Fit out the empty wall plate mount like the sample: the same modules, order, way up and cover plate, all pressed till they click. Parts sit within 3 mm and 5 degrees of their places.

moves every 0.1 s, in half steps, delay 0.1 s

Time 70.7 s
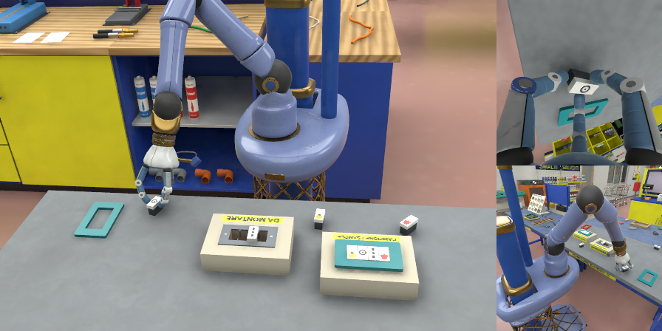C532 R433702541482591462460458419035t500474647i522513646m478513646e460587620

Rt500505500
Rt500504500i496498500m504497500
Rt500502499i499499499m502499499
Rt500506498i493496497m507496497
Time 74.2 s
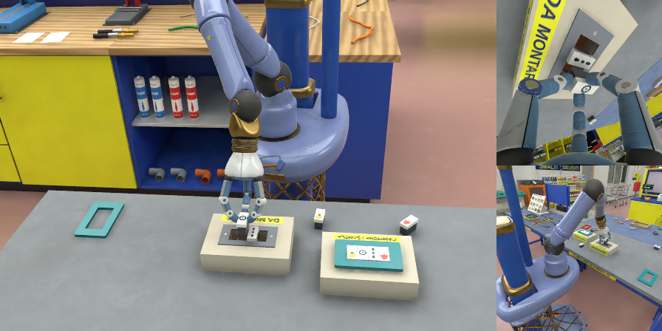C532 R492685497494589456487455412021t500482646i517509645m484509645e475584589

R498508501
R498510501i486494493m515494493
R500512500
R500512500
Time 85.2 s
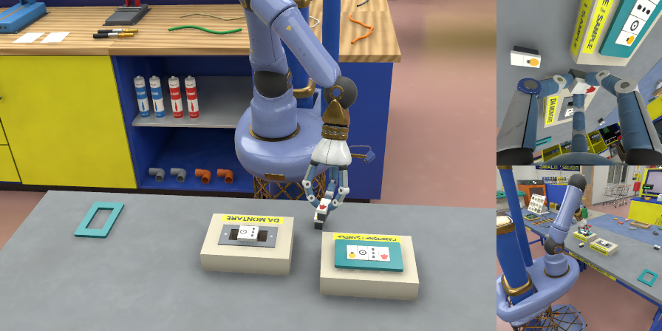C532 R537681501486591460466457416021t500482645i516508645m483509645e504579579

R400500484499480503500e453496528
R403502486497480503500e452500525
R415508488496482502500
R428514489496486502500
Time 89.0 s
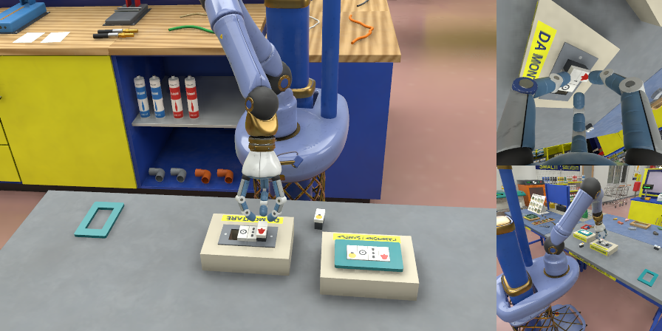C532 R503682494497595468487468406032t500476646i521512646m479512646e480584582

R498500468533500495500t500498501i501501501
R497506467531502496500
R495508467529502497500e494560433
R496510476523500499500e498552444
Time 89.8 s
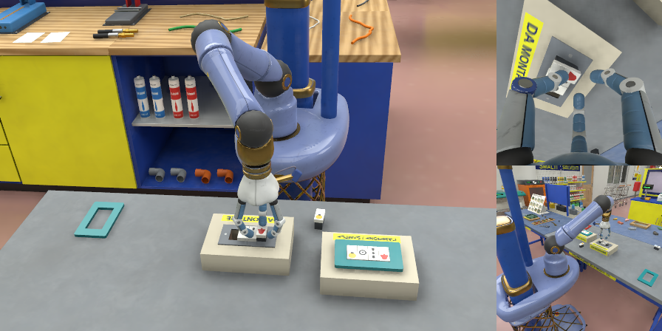C532 R502687486502600499486499401036t500475646i522513647m477513647e477603561

R500522500t500499500
R499528498
R499526498
R499526498t500499501
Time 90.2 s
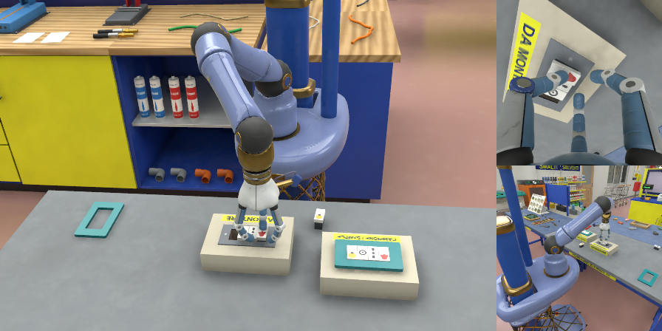C532 R502690487501600500486500401036t500475645i522513647m477512647e477604561

Rt500499502
R499512498498500501500
hold
Rt500498502i501501500m499501500
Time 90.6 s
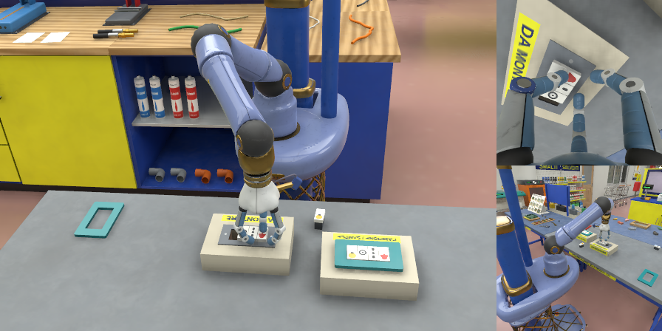C532 R502691487501600500486501401036t500474646i522513647m477512647e477604560

R498500496t500494502i504502500m497503500
R499480498t500493502
R519468518487502501500
R545470550475504502500t500499499e508428566
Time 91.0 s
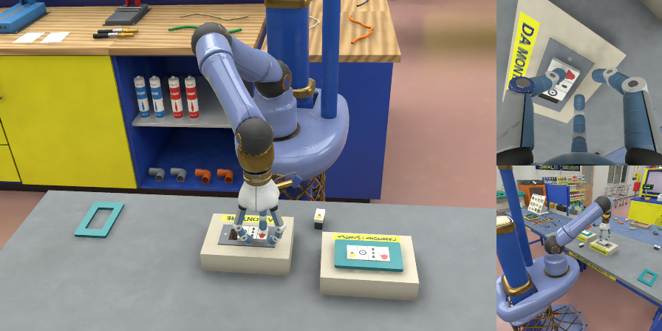C532 R503689486501600499486499401044t500469648i525515647m475515647e477603561

R563482571468506502500t500501499m499500500e522414584
R570494579466506501500t500502499e545412587
R573500582468506502500e565420581
R572500585475506502500
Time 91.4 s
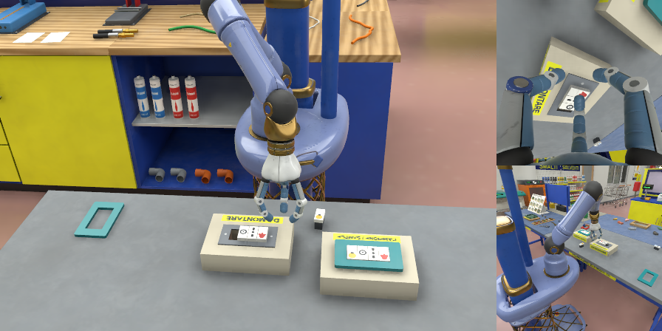C532 R519686503498596472482472406045t500470647i526515647m474515647e487582581

R573500582482506503500
R573502580489508505500
R565510568492508506500
R557522552494506507500
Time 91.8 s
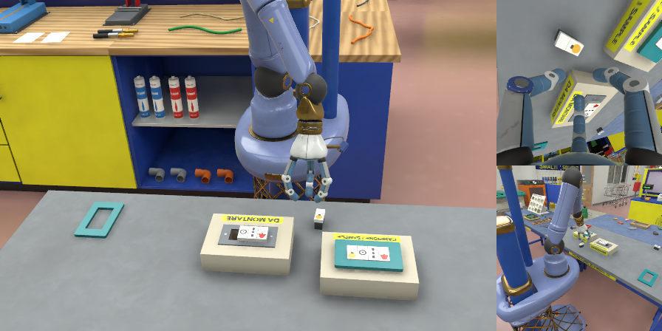C532 R533686519493592462478462410045t500470647i526515647m474515647e502573592

R542528532495504504500
R524530516496502502500
R510522504
R504510500
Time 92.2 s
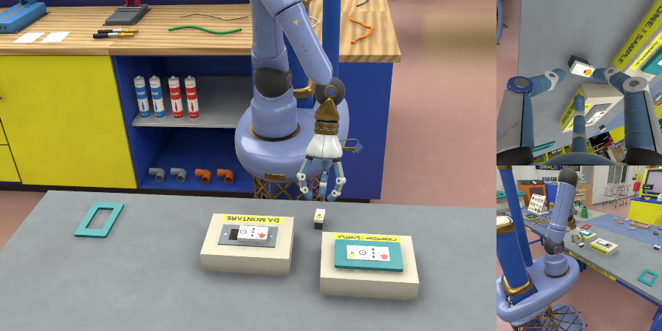C532 R540692525489591459477458412045t500470647i526515647m474515647e510573590

hold
hold
R499500498t500501500i499500500m501499500
R498508496i498499499m502499499
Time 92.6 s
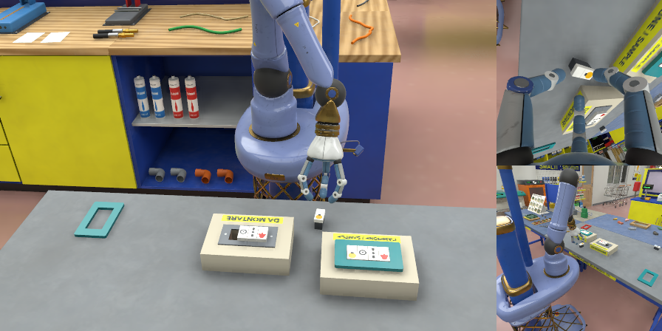C532 R541693525490591459477458412045t500470647i526515647m474515647e510574588

R499518492498500501500t500505499i493496498m507496498
R499526487t500503500i498499500m502499500
R499528487t500504499i497498499m503498499
R497526488t500508497i492495497m509495497
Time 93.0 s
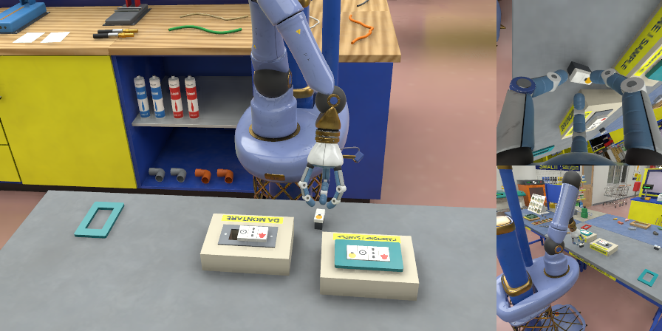C532 R541698522489591459477458412036t500474646i522513646m478513646e510577582

R498524490t500502500i498499500m502499500
R499518492t500505499i493496498m507496498e492514475
R498512494t500496502i505503502m495503502
R498506496m495503502
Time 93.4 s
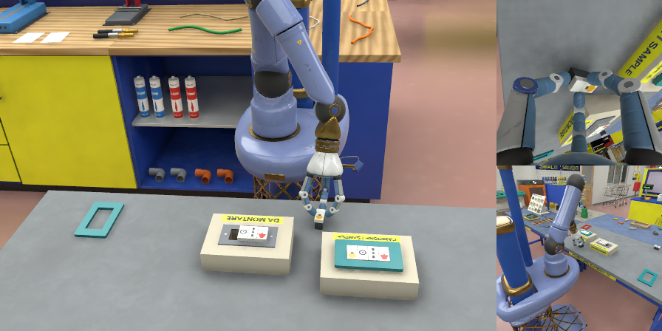C532 R540702521489591459477457412025t500478645i517510645m483510645e509579577

Ri506504502m493504502
Ri503502501m497502501
Rt500503500i499499500m502499500
Rt500505500i496498500m504498500
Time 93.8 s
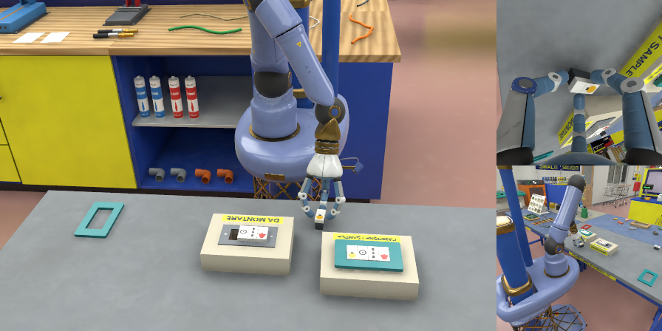C532 R540702520489590459477457412037t500475647i523513646m477513647e508580576

Rt500505500
Rt500504500i496498500m504498500
Rt500501500i499499500m501499500
Rt500504498i496497498m505497498
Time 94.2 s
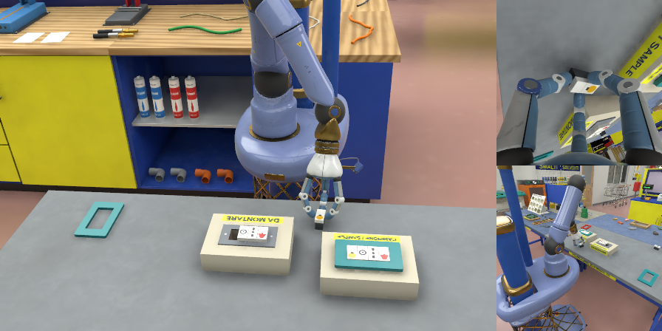C532 R540702520489590459477457412027t500480647i519511646m481511647e508580576

Rt500509496i490494495m511494495
Rt500513494i484491492m516491491
Rm515491492
hold
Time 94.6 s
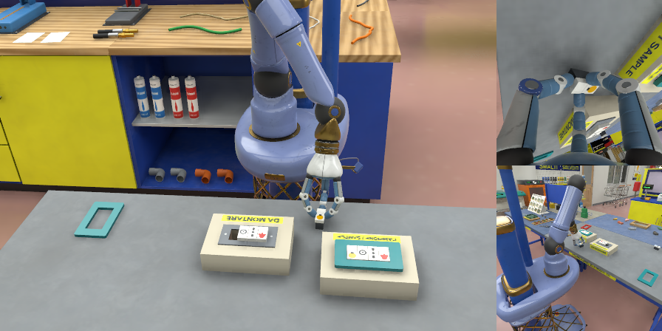C532 R540702520489590459477457412021t500483645i517509645m484509645e508580576

Rm514492493
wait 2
R498482501
R493460499
R477440492500498500500
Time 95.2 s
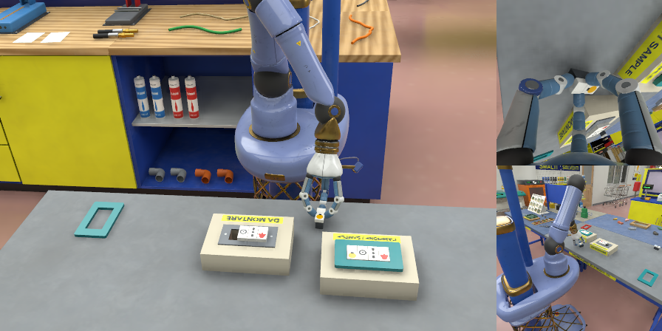C532 R540701520489590459477457412020t500483645i517509645m484509645e508579577

R458430483500496500500
R440432475498496501500
R429442469497496499500
R421464466497494499500
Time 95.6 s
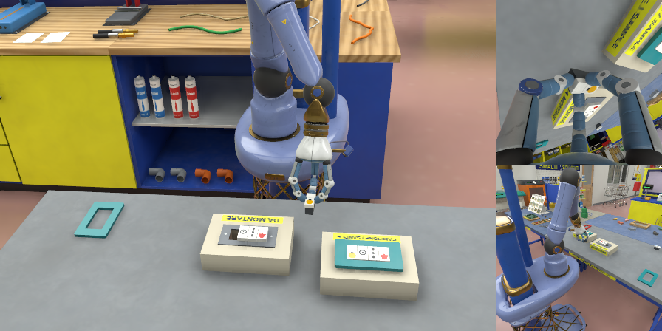C532 R531687517490590458479456412020t500483645i517509645m484509645e507573592

R413482463496494502500
R408492463496494502500e455508497
R408498463
R408500463498496501500
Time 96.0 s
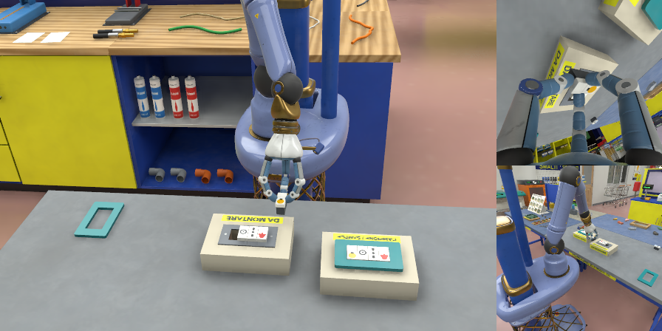C532 R513681509492589455483454413020t500483645i517509645m484509645e500572596

R413502463496494502500
R421506468496496502500i486493493m515493493
R435512473496498502500
R455516482
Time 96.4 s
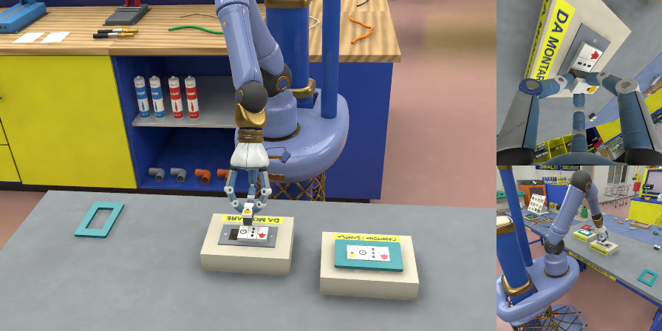C532 R494682501494588453486453413020t500483645i517509645m484509645e487577593

R474516489498498501500
R488510496
hold
hold
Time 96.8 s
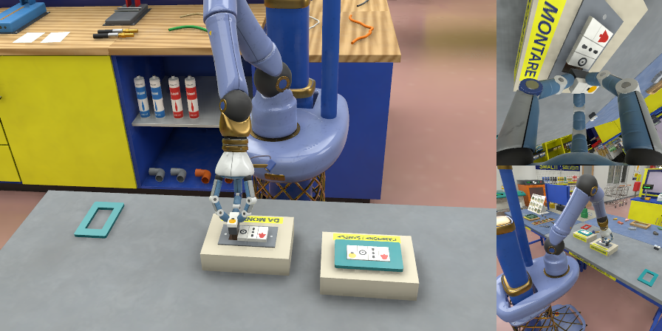C532 R487685498494588452487452413020t500483645i517509645m484509646e482579591

hold
hold
R500504500498502501500
R500508500
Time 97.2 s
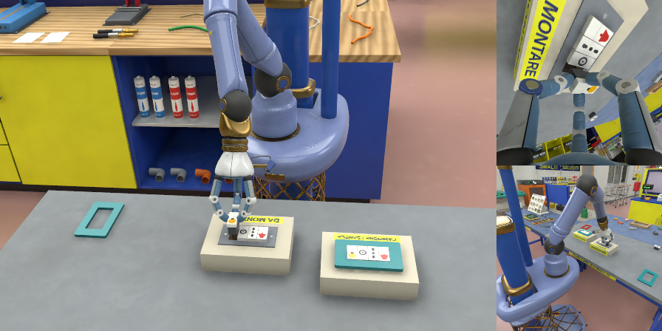C532 R487685498494588452487452413020t500483645i517509645m484509646e483579591

R501510502501502502500
R501510502
R500510500
R500510500t500509496i485494493m515493492
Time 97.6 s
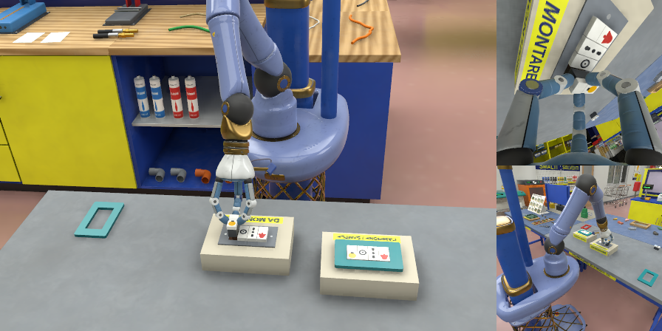C532 R487688498492587452487451414020t500483645i517509645m484509646e484579589

R500512500
R500512500
R498510501
R500506500
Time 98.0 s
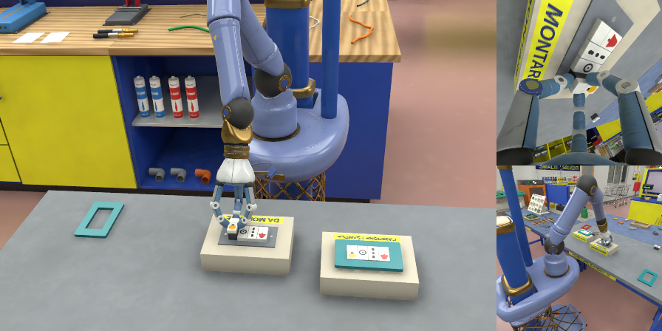C532 R487690498492588452487452414020t500484645i516509645m484509646e485580587

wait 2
Rt500508497i487495494m513494494
Rt500503499i494498498m506498498
Rt500499500i501500500m499500500
Rt500499500i501501500
Rt500498500i501501500m499501500
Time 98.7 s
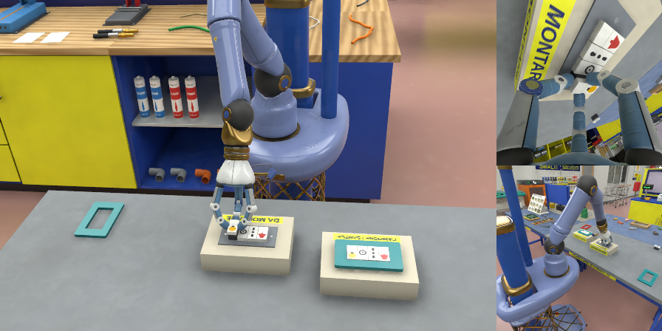C532 R487691498492587452487452414023t500482646i518510646m482510646e485580587

Ri501501500m499501500
hold
Rt500499500
hold
R498490501502500499500t500498500i501501500m498501500
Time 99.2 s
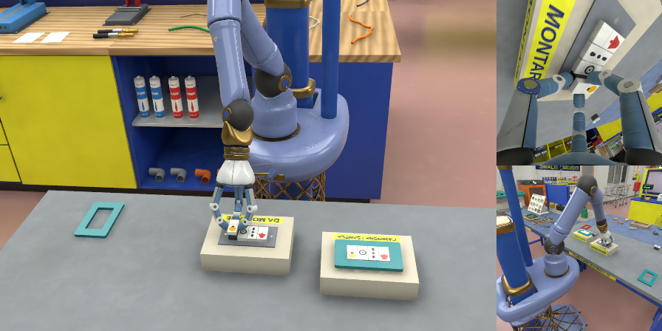C532 R487691498492587452487452414026t500481646i519511646m481511646e485580587

R498478501506500500500
R500466500513500499500t500498500
R502460499516500497500t500497500i501500500e464510513
R498468490522500495500t500497500i502501500m499501500
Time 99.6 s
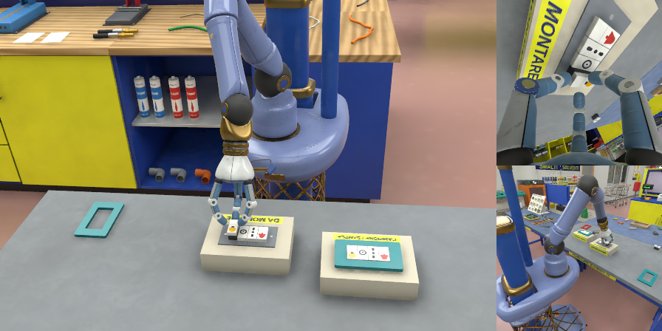C532 R487686498493590458486457411030t500478646i520512646m479512646e480581590

R495482478528500495500t500497501i502501501
R498496468532498493500t500498501
R497502467533498495500t500498501m499501501
R496506469533500495500
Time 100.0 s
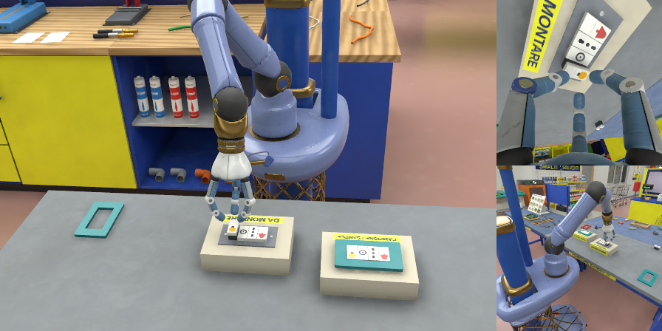C532 R486682495497597475486475404034t500475646i522512646m479512646e473587583

R498508468531500496500m499500500
R498512475523498497500
R498516486513498499500
R498518494506500500500
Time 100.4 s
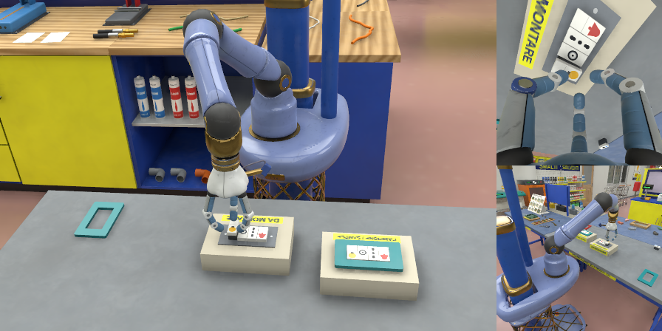C532 R486684489501600497486497401035t500474647i522513647m478513647e472599568

R499520498
R500520500
R500522500
R500526500
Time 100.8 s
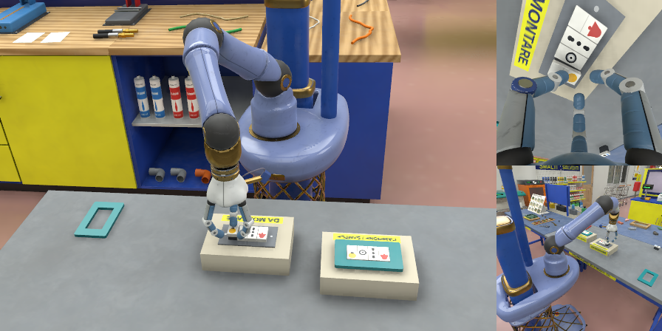C532 R485688489501600500486500401035t500475646i522513647m478513646e472602565

R500526500
R499524498
Rt500498501
Rt500499501
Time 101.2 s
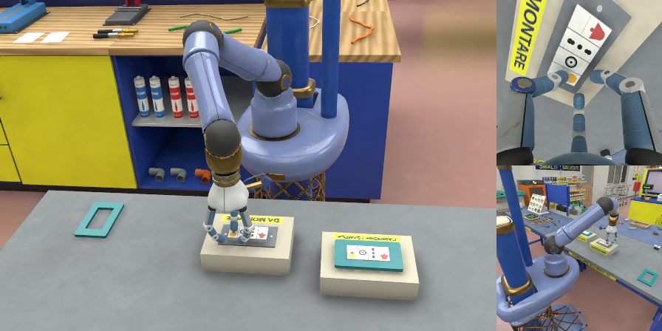C532 R486691489501600501486501401035t500474646i522513647m478513646e471603564

hold
Rt500496502i502501500m498501500
R497496499496500502500t500489502i507504500m493504500
R491478504494500502500t500482501i512507500m488507500e493486520
R464474522488500507500t500477500i515509500m485509500
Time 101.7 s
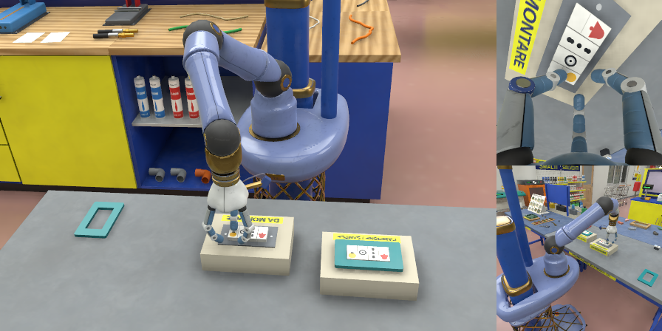C532 R485690489500600499486499401050t500465648i527516647m472516646e471602566

R432482539479500513500t500482499i517510500m484510500
R415492551476500515500t500485499i517510500m484510500
R410498553475500517500t500486500i517510500m483510500
R408500554475500517500t500486500i515509500m484509500e497456580
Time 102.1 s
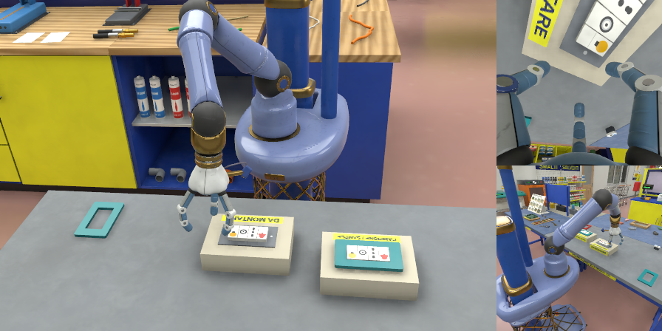C532 R470687497491598485487484402088t500446647i544526647m456526647e469594578

R408500554477500516500e501462574
R408500554480500515500e504470566
R410500553483500511500e498480557
R409500551493500505500e480498552
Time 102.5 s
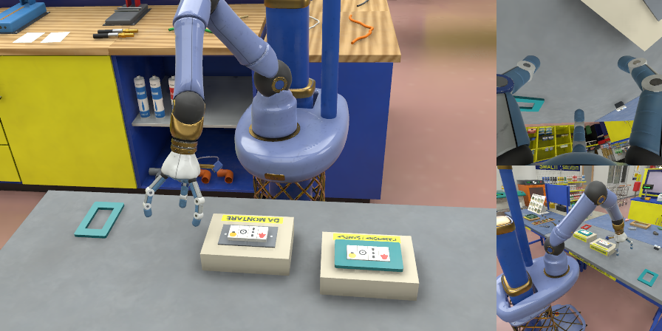C532 R449687508479593468490466407115t500434647i556533647m443533647e469585595

R406498550504500498500e460516545
R405498548514500492500e445534538
R405498548521500487500e437546526
R405500548525500483500e438554513
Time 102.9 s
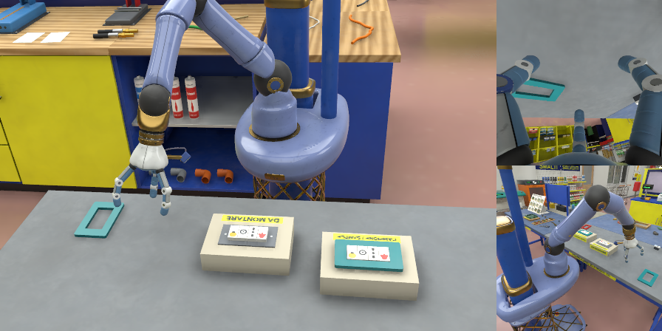C532 R428687520482595473489471405116t500434647i557533647m443533647e461588605

R405500547525500483500e445556499
R406506546526500485500e451560486
R408514545526502485500e455564476
R424530536520502490500e462560472
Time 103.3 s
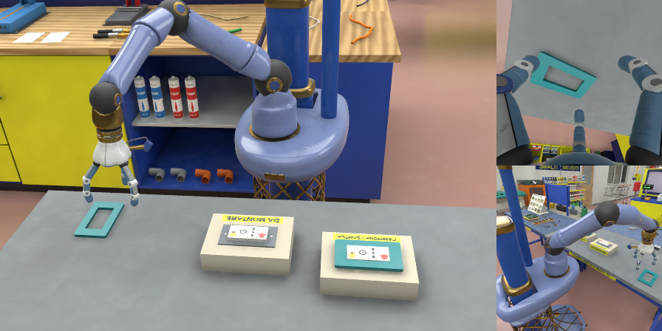C532 R408688531495599491487490401116t500434647i557533647m443533647e448600606

R444544528513500495500
R467544518507500497500
R482534510504500500500
R493520503
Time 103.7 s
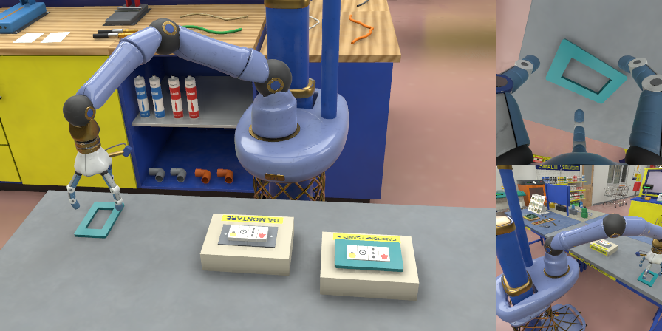C532 R397696537501600499487500401116t500434647i557533647m443533647e441612602

hold
hold
hold
R499502498
R499506498
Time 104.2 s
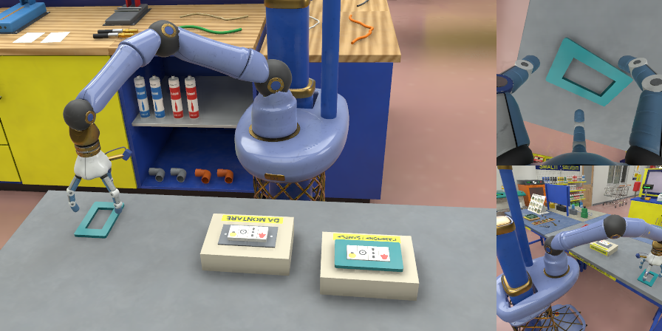C532 R397698537500600500487500401116t500434647i557533647m443533647e441613602

R498508496
R498510496
R499510498
R497510499
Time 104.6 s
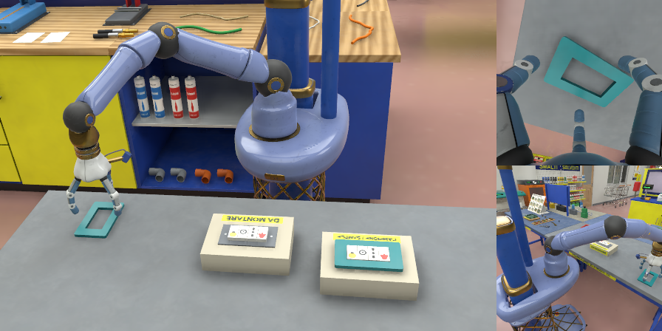C532 R396700536500600500487500401116t500434647i557533647m443533647e441614601

R497510499498502501500
R498510496
R499510498
R500512500
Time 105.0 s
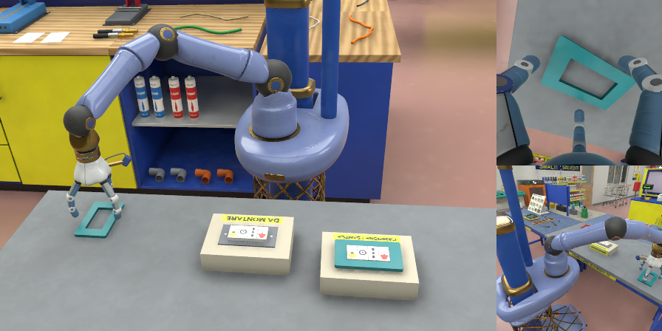C532 R396702536500600499486499401116t500434647i557533647m443533647e440616600

R500512500
R500510500
R500510500
R500512500
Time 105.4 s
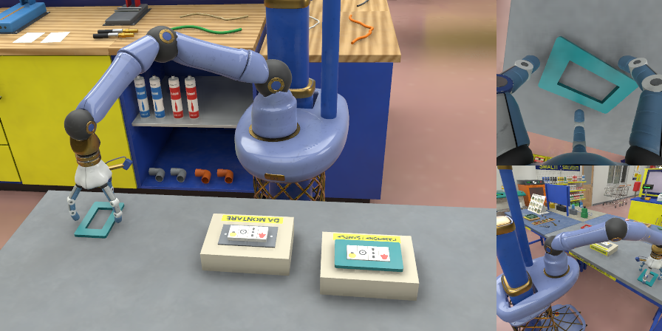C532 R396705536500600499486499401116t500434647i557533647m443533647e439617600

R500512500
R500510500
R500510500
R500500500
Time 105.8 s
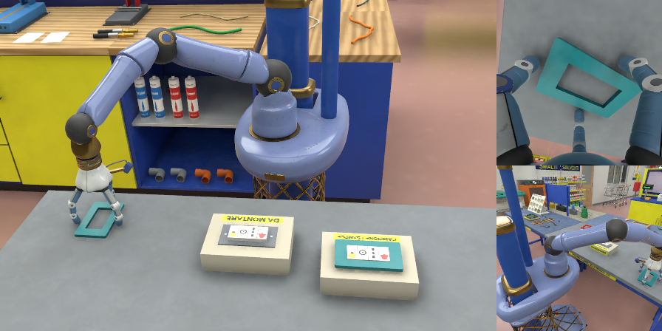C532 R396707536500600499486499401116t500434647i557533647m443533647e439617600

R500498500i501500500
hold
hold
hold
